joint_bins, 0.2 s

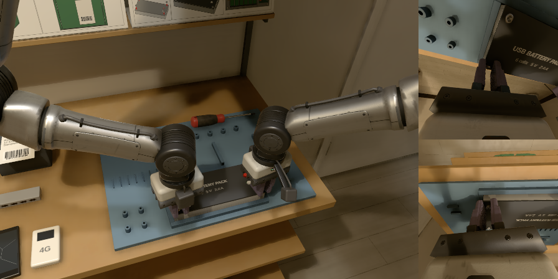R joints -48 15 -44 102 -27 -60 45, -75 -83 64, 0 0 -100, -17 99 0, 13. L joints -4 32 -104 104 -11 -74 -67, -76 114 64, 0 0 -100, 14 -99 0, 13. Torso joints 610. Base. Camera -503 213 688, 67 -25 -69, -31 -95 4

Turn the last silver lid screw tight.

148 144 98 127 132 116 66 35 105 131 158 128 121 133 197 37 128 128 128 128
